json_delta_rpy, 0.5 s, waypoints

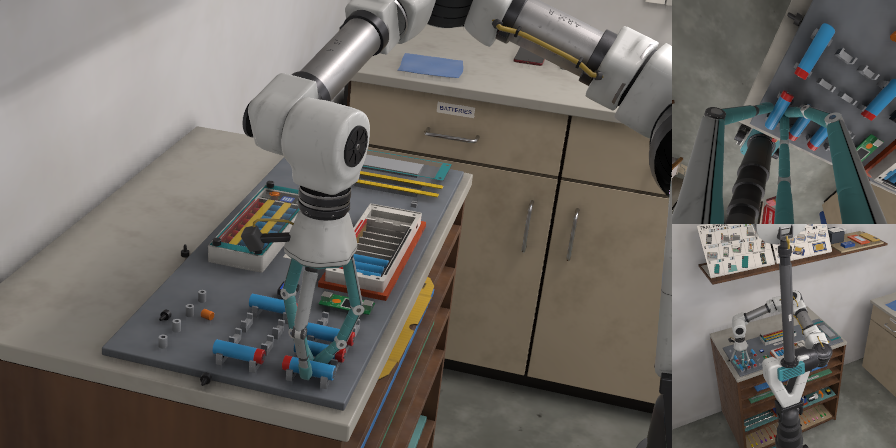R 459 105 35, 0 0 -100, 4 -100 0, 13, tips 0 -25 200, 6 4 200, -5 4 200. Base. Camera 109 1169 757, 27 -86 -43, -94 -33 7

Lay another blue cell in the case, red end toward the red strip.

{"arm": {"position": {"x": 0.4, "y": -7.1, "z": 21.3}, "grip": 0.06, "thumb": {"thumb_x": 0.0, "thumb_y": 16.4, "thumb_z": -4.8}, "index": {"index_x": -16.2, "index_y": -10.1, "index_z": -9.1}, "middle": {"middle_x": 19.0, "middle_y": -12.5, "middle_z": -9.6}}, "base": {"forward": 0.0, "left": 0.1, "turn_left": 0.0}}
